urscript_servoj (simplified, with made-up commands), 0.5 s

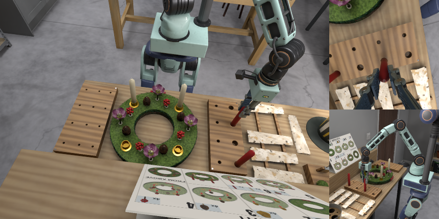R joints -25 31 18 103 -12 48 139, 405 312 113, 0 0 -100, -100 -1 0, 21. Torso joints 425. Base. Camera 853 7 716, -56 0 -83, -11 99 7
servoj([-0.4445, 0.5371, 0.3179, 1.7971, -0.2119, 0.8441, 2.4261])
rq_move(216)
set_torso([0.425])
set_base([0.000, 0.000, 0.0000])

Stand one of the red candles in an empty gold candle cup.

servoj([-0.4314, 0.4610, 0.3304, 1.7556, -0.1739, 0.9572, 2.3944])
rq_move(227)
